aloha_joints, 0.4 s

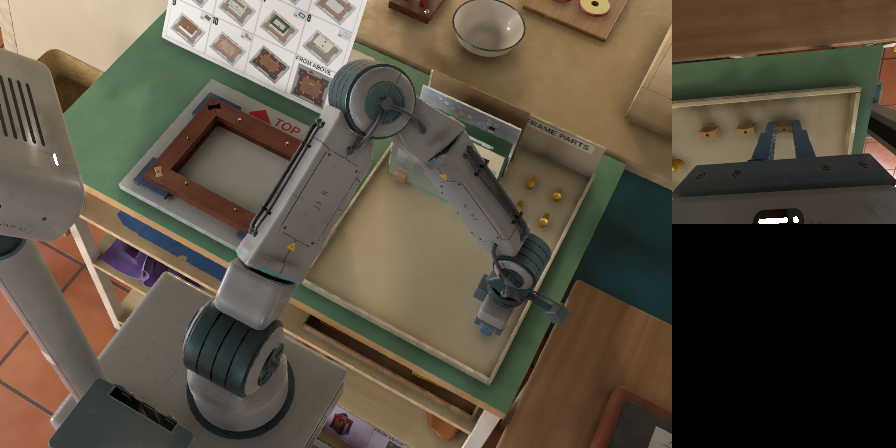R joints -1 54 -54 117 64 47 -2, 400 -290 26, 0 1 -100, -100 1 0, 22. Torso joints 581. Base. Camera -280 -302 1319, 47 23 -85, 49 -87 4
[-0.020, 0.940, -0.944, 2.035, 1.115, 0.820, -0.037, 0.20, 0.581, 0.000, 0.000, 0.000]

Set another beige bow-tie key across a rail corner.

[-0.126, 0.858, -1.042, 2.062, 1.032, 0.879, 0.011, 0.12, 0.581, 0.000, 0.000, 0.000]
